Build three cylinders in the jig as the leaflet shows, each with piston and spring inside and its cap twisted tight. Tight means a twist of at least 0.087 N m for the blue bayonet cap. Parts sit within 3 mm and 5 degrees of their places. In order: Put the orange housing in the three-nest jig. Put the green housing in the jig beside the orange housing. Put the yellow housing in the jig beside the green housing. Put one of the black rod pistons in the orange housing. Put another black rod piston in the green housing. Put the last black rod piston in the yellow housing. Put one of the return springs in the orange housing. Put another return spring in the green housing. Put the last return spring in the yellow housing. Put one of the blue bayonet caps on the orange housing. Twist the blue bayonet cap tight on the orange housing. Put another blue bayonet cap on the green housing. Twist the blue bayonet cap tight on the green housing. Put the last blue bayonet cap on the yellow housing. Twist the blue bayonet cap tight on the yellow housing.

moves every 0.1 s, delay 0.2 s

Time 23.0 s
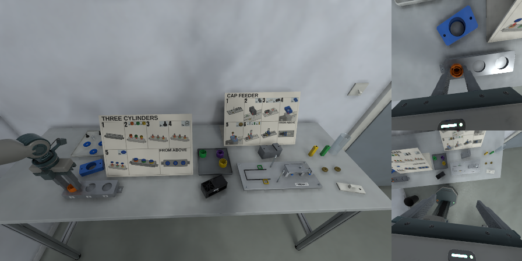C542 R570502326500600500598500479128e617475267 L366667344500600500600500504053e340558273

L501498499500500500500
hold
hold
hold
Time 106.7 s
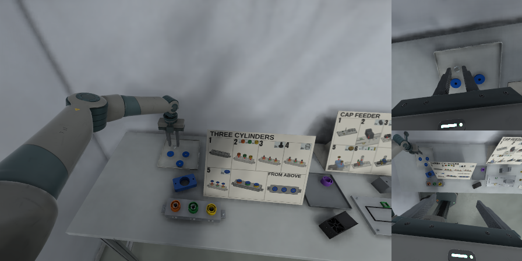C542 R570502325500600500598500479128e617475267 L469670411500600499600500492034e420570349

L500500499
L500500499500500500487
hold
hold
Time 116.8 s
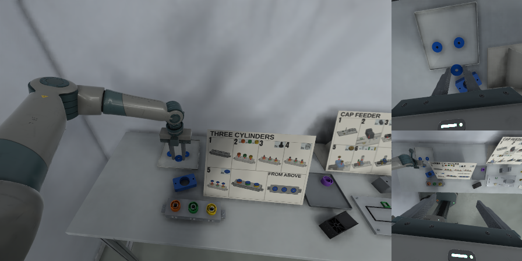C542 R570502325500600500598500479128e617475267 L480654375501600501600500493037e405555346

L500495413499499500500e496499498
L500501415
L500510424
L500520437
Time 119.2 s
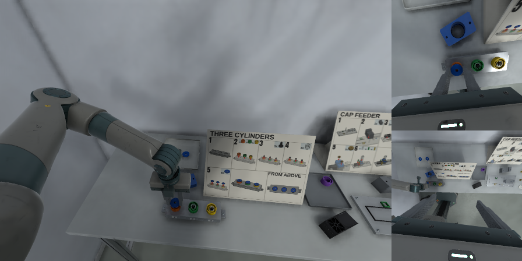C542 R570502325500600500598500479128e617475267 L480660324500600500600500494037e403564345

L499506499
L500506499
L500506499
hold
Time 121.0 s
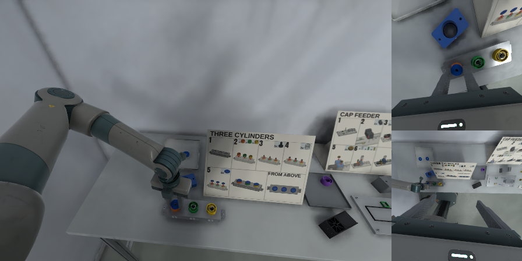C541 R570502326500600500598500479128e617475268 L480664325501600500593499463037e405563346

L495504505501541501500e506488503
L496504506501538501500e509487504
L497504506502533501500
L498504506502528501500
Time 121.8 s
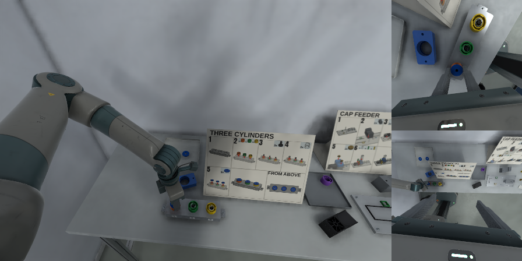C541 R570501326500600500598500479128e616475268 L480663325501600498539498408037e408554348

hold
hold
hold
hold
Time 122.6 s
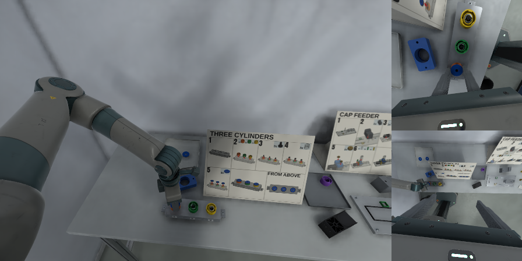C541 R570502326500600500598500479128e617476268 L480664325500600498526498403037e407558348

hold
hold
hold
L500499499
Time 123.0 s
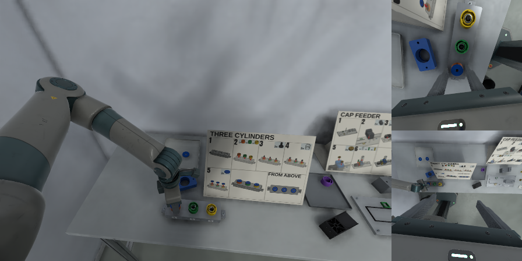C542 R570502325500600500598500479128e617475267 L480664324500600500525500403051e408558347

hold
hold
hold
L500485500500499500500
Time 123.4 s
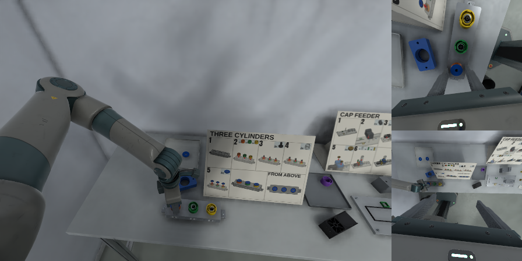C542 R570502326500600500598500479128e617475267 L480664324500600500525500403051e408558347

L500471505500496500500
L502462523500485500500
L504464544500473500500e492471496
Re499502503 L506475564500465500500
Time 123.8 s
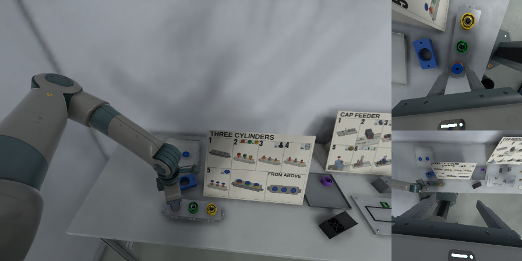C542 R570502325500600500598500479128e617475267 L480658325500600500527500404051e407555347

L507487575500462500500
L507496579500461500500
L507498580500460500500e511502504
L507498580500460500500e519505507
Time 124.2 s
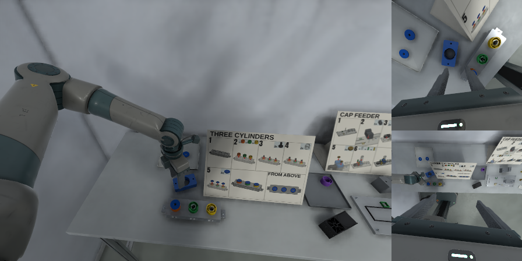C542 R570502326500600500598500479128e617475267 L482651346500600500562500421051e405548346

L507499580501460500500e523505508
L507500580501461500500
L507506577501463500500
L506520564501470500500
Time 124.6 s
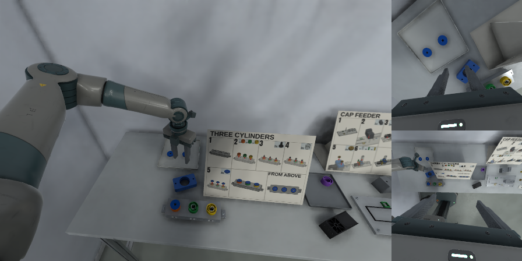C542 R570502325500600500598500479128e617475267 L484650373500600499591500458051e409549347

L504533547502479500500
L502538528502488500500e525527505
L501533515
L501521506
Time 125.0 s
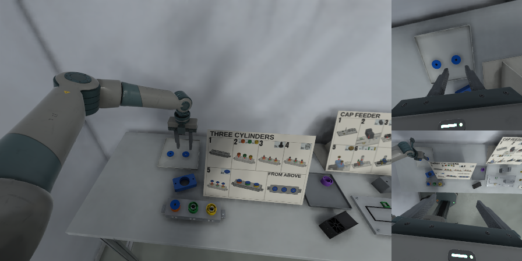C542 R570502325500600500598500479128e617475267 L486657394500600499599500490051e419555350

hold
hold
hold
hold
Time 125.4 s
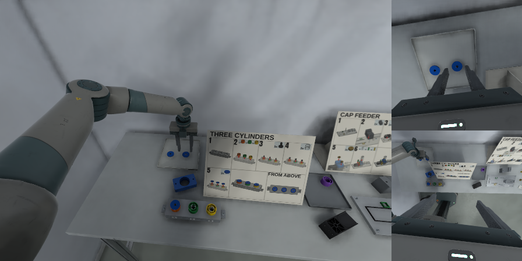C542 R570502325500600500598500479128e617475267 L486665397500600500600500493051e423561351

L500508498
L501515498
L501521498
L501519499
L500515499
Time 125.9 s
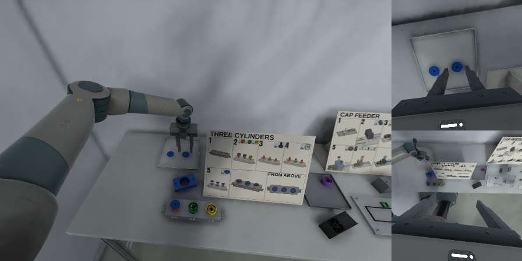C542 R570502325500600500598500479128e617475267 L486668397500600500600500492051e424564351

L500508499500500500494
L500504499
hold
hold
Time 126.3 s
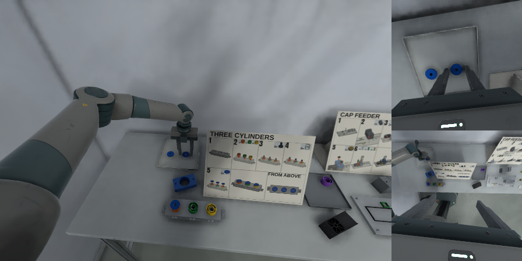C542 R570502325500600500598500479128e617475267 L486673397500600500600500492045e425567351

hold
L500499499501500500480
hold
hold
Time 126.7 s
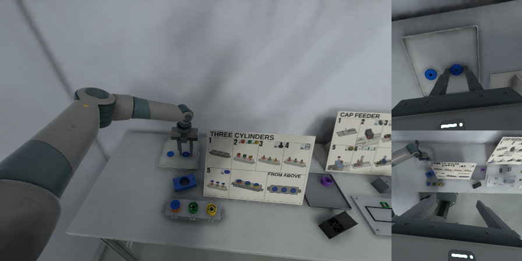C542 R570502325500600500598500479128e617475267 L487673397500600500600500492045e426567351

L499499499500500500500
hold
hold
hold
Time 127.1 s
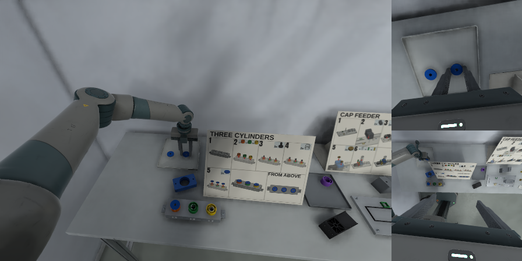C542 R570502325500600500598500479128e617475267 L487673397500600500600500492037e426567351

L500483498
L500467495
L500447484500502500500e485466500
L499440467500503500500e477459498
Re498500503 L499449446499505500500e473461495
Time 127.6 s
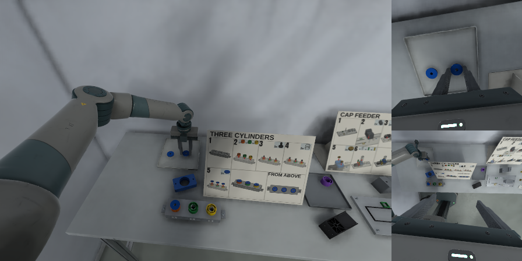C542 R570502325500600500598500479128e617475266 L487667396500600500600500492037e422561351

L500464428499505500500e473470493
L504480417499505500500e481480494
L510489413499505501500e492486497
L516494413498505501500e505493501
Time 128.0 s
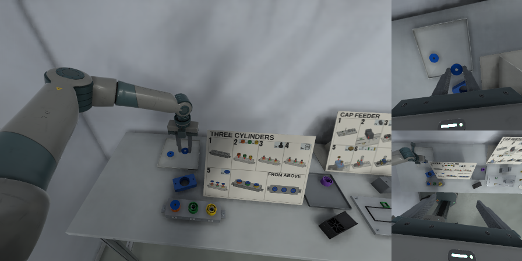C542 R570502325500600500598500479128e617475267 L487652382500600501599500488037e415551349

L520498413498505501500e516498504
L521500413498505500500e522502506
L518504413499505500500e528507507
L514511421499504500500e530515507
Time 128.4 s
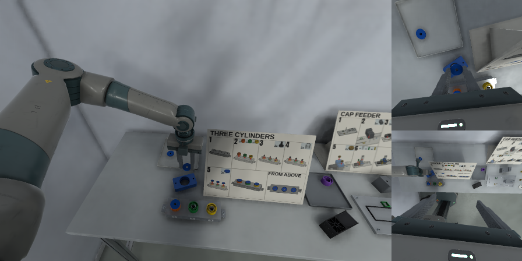C542 R570501325500600500598500479128e617475267 L492648355500600501598500482037e414546349

Re500501503 L510520434499503500500e529522507
L507526458
L504525481
L502519494
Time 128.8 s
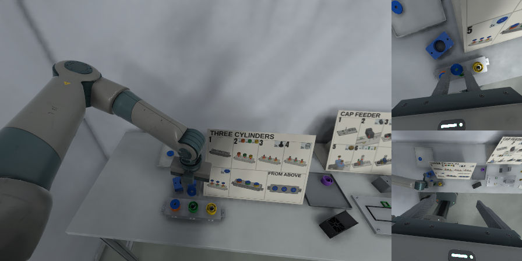C542 R570501325500600500598500479128e616475267 L497651329500600501597501478037e423549352

hold
hold
hold
hold
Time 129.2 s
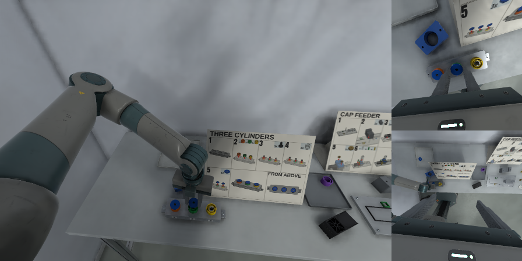C542 R570502325500600500598500479128e617475267 L498659324500600500597500477037e427556352

hold
hold
hold
hold
hold
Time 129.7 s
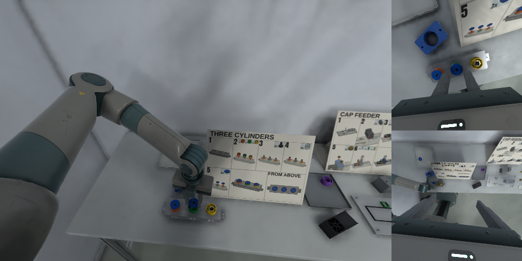C542 R570502325500600500598500479128e617475267 L498659324500600500597500477037e427556352

hold
L499500498
L499501497
L498502495
L498504494
L499505495
L499506497
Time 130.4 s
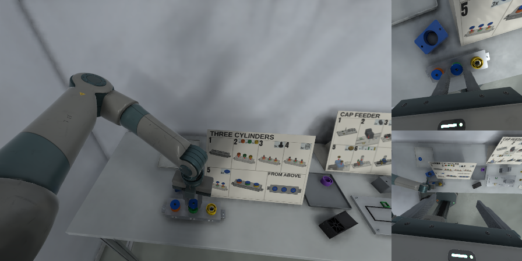C542 R570502325500600500598500479128e617475267 L498660323500600500597500477037e427557352

L500506498
L499506499
L500506499
L499506500
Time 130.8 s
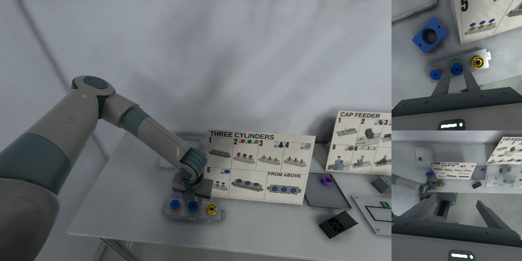C542 R570502325500600500598500479128e617475267 L498662322500600500597500477037e427559352

L500504499
L500499499
hold
hold
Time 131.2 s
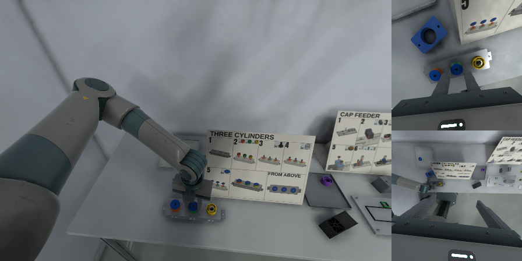C542 R570502325500600500598500479128e617475267 L498664322500600500597500477037e427560352

hold
hold
hold
L499501499500503500500
L499503499500508500500
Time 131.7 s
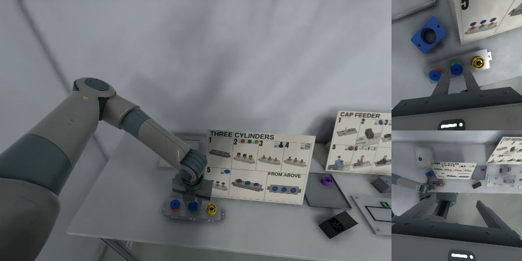C542 R570502325500600500598500479128e617475267 L498663322500600500597500477037e427560352

L499504499500517500500
L499505500500526500500
L497505501500534500500
L496505502500539500500e505489501
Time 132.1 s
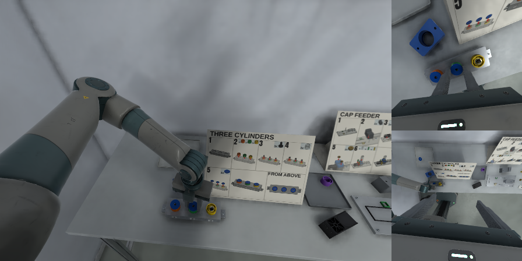C542 R570502325500600500598500479128e617475267 L498664323500600500594500466037e428560352

L495504504500542500500e506485501
L494504506500542500500
L496504507501541501500
L497504507501538501500
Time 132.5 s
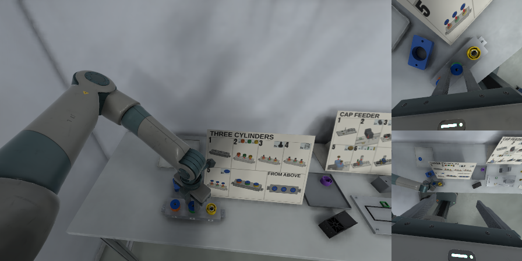C541 R570502326500600500598500479128e617475268 L497664323501600499570499429037e428556353

L498504507502533501500
L499504507502528500500e506499500
L499504507503523500500e499507500
L499504507503519500500e497509500
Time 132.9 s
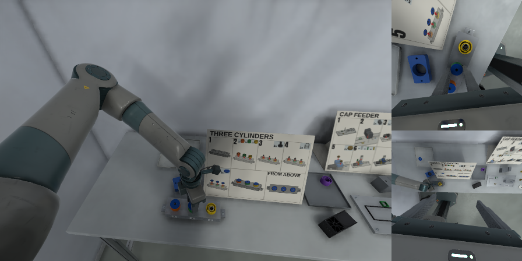C541 R570502326500600500598500479128e616475268 L497664324501600498535498406037e430551353

L499504507503516500500
L499504507503514500500
hold
hold
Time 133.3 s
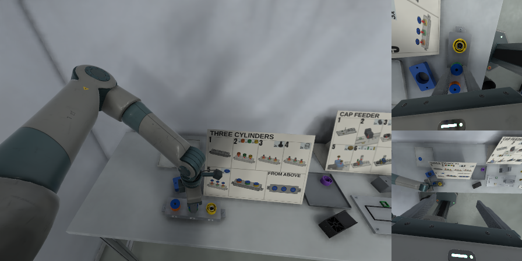C541 R570502326500600500598500479128e616475268 L497663324501600498514498401037e430552353

hold
hold
L499501503
L499499499503501500515
L499498498502501500514
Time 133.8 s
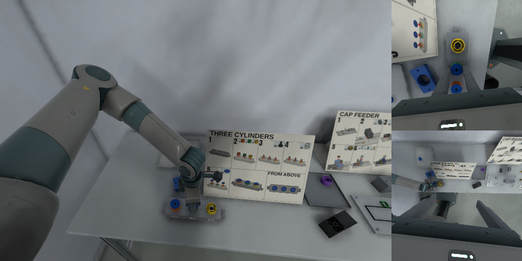C541 R570502326500600500598500479128e616475268 L497663324500600498508498400037e430552353

hold
hold
hold
L500499498
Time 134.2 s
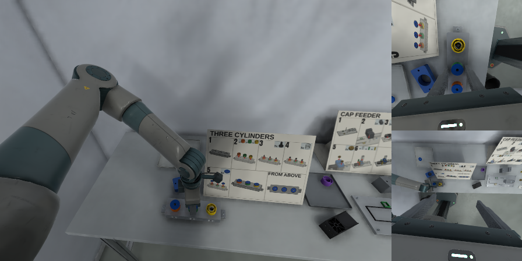C542 R570502326500600500598500479128e616475267 L497663323500600499508499400051e431552352

hold
hold
hold
hold
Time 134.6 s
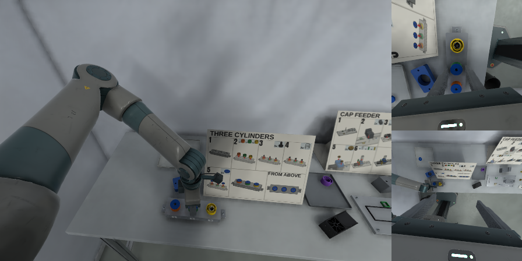C542 R570502325500600500598500479128e617475267 L497663323500600500508500400051e431552353

hold
L499485500501499500500
L497472504500496500500
L490462521500486500500
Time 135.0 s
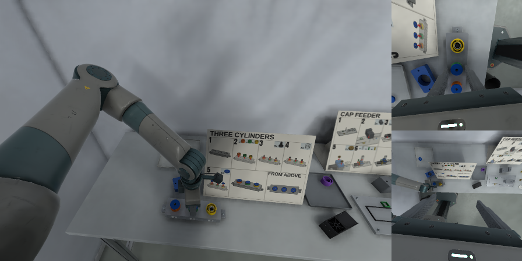C542 R570502325500600500598500479128e616475267 L497663323500600500508500400051e431552352

L483464538500475500500e463469492
L475475555500466500500
L471486564500463500500
L469495568500462500500
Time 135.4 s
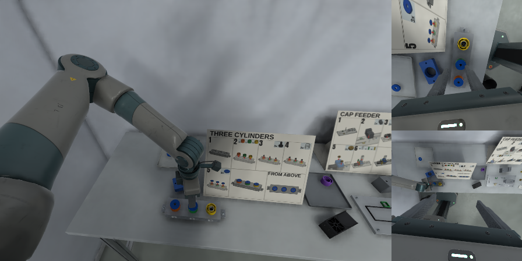C542 R570502325500600500598500479128e616475267 L495653329500600500521500402051e424544351

L469498570500461500500
L469499570500461500500e475502492
L469499570501461501500
L469499570501462501500
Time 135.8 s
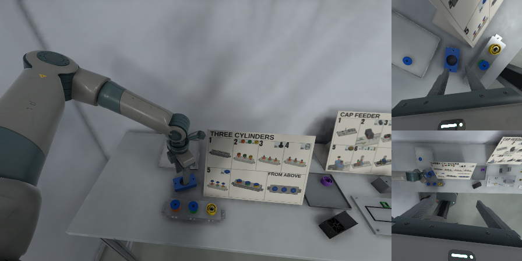C542 R570502325500600500598500479128e617475267 L485650351500600499560499420051e411542347

L469499570501462501500
L469502569501462500500
L470507566501463500500e504514503
L475520554501471500500e509521505
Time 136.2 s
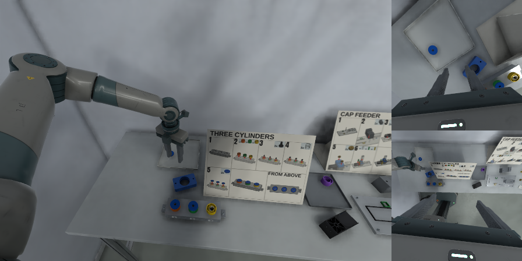C542 R570502325500600500598500479128e617475267 L475650374500600499589500454051e405543345

L482532541501481500500e515526507
L490536524501490500500e515528507
L496531514e515523506
L500520506
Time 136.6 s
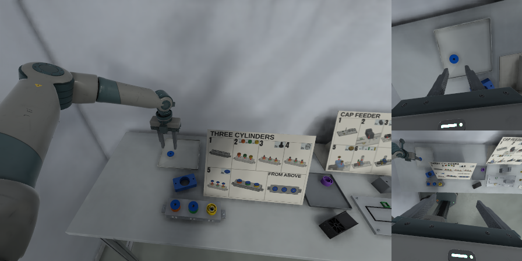C542 R570502325500600500598500479128e617475267 L466655394500600499599499489051e407549346

hold
hold
hold
hold
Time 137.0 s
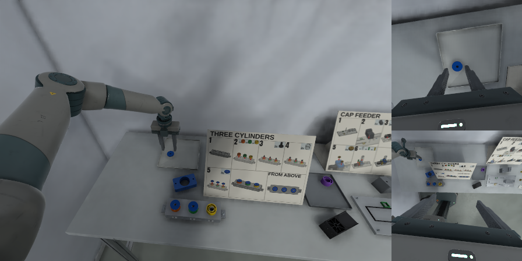C542 R570502325500600500598500479128e617475266 L465664398500600499600500493051e410555347

hold
L501507499
L501515499
L501521498
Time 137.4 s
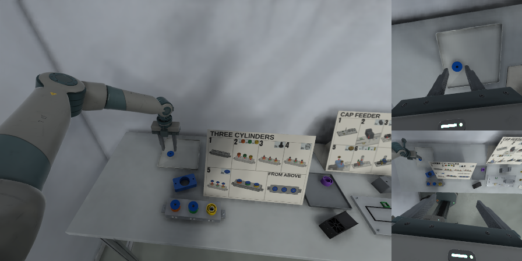C542 R570502325500600500598500479128e617475267 L465664398500600500600500493051e410555348

L501520499
L500514499
L500508499501500500494
L500503499
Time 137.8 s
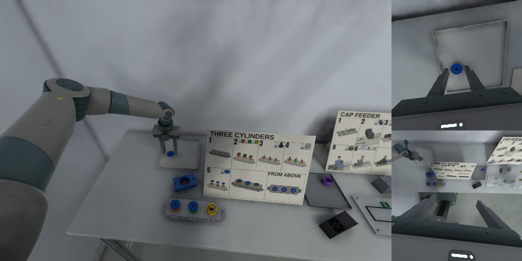C542 R570502325500600500598500479128e617475267 L465672398500600499600500492051e411560348

hold
hold
hold
L500499499500500500480
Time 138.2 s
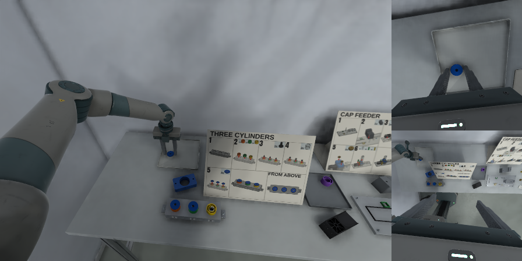C542 R570502325500600500598500479128e617475267 L465673398500600500600500492045e411560348

hold
L500499499
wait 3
L500483498
L502467496
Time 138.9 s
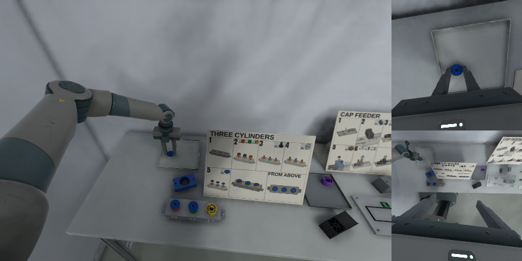C542 R570502325500600500598500479128e617475267 L465673398500600500600500492038e411560348

L509448485500502500500e493466498
L519442469499503500500
L530451451499504501500
L538467436499504501500
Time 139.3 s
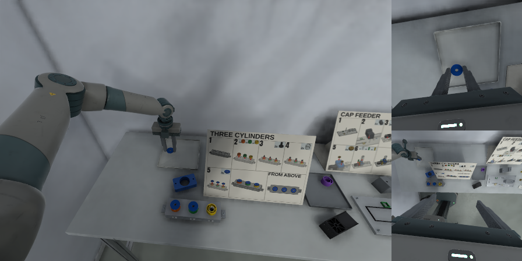C542 R570502325500600500598500479128e617475266 L467662395501600501600500492038e409555347

L543482428499505501500e514480503
L545489424499505500500e521484505
L544491422499504500500e525486506
L543493421499504500500e530490507
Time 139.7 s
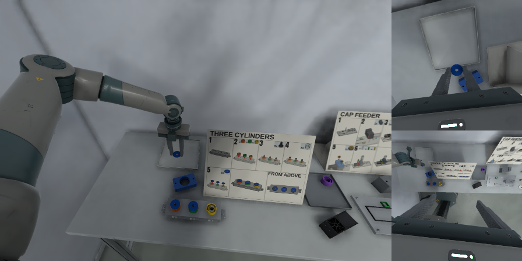C542 R570502325500600500598500479128e617475267 L479651376500600501599501487038e409544347

L544495421499504500500e538495509
L545498423499505500500e547500510
L549501425499505499500e555505510
L551505429499504499500e564509508
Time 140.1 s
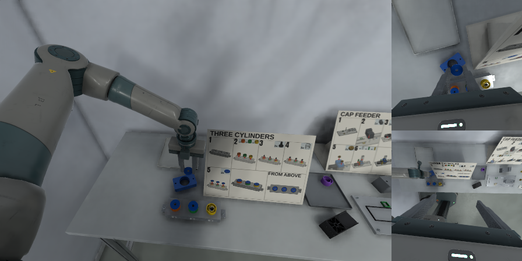C542 R570502325500600500598500479128e617475267 L494649350499600501598501482038e419539349

L548512437499503499500
L541519448
L527525466
L514525484
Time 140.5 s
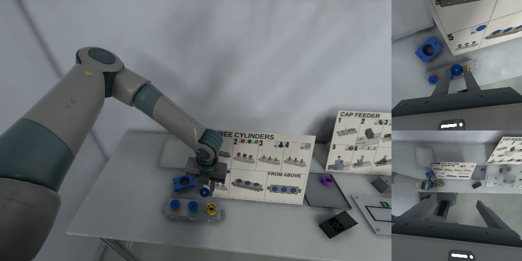C542 R570502325500600500598500479128e616475267 L511651328500600501597500478038e439541352

L505518496
L500510500
L499503500500501500500
hold
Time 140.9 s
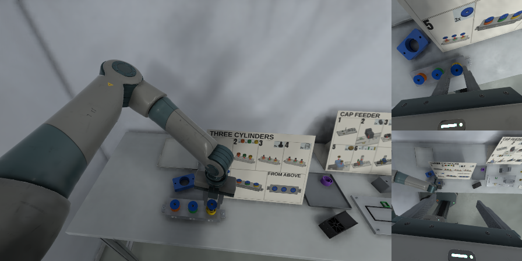C542 R570502325500600500598500479128e616475267 L516659322500600500597500477038e449549353

hold
hold
hold
hold
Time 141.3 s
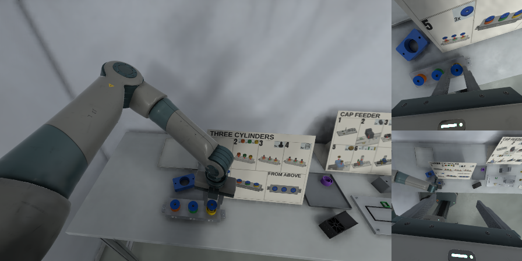C542 R570502325500600500598500479128e616475267 L516659323500600500597500476038e449550353

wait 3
L499500498
L499501496
L498502494
L498503494
L498504496
